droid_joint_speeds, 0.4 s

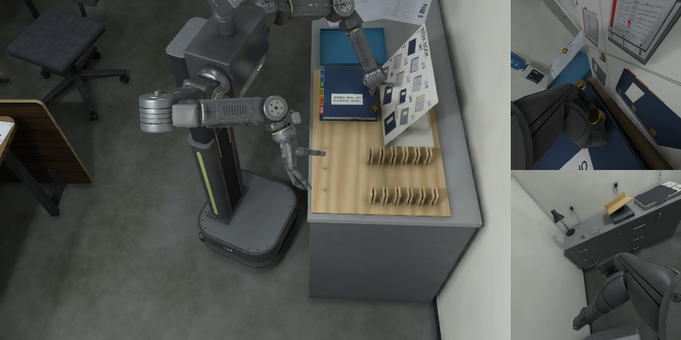R joints -4 127 15 128 -104 66 0, 496 -344 516, 83 20 -53, -4 -91 -41, 81, tips 13 -10 103, 18 89 104, 3 90 105, -11 90 102, -24 88 86. L joints 71 50 -117 78 61 -78 152, 447 430 45, 0 0 -100, 29 -96 0, 11, tips 14 -23 91, 14 -56 92, 6 -37 62, -8 -34 55, -18 -33 50. Torso joints 890. Base. Camera 765 -1049 1624, -31 48 -82, 89 44 -8

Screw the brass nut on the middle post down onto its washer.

[0.00, 0.00, 0.00, 0.00, 0.00, 0.00, 0.01, 0.00, 0.000, 0.000, 0.000, 0.000, 0.000, 0.000, 0.000, 0.000, 0.000, 0.000, 0.000, 0.000, 0.000, 0.000, 0.000, 0.11, 0.27, -0.29, 0.49, -0.85, 0.47, -0.54, 1.00, 0.003, -0.017, -0.009, 0.004, 0.017, -0.010, 0.000, 0.000, -0.006, 0.000, 0.000, -0.008, 0.002, 0.000, -0.005, 0.002, 0.000, 0.000, 0.000]
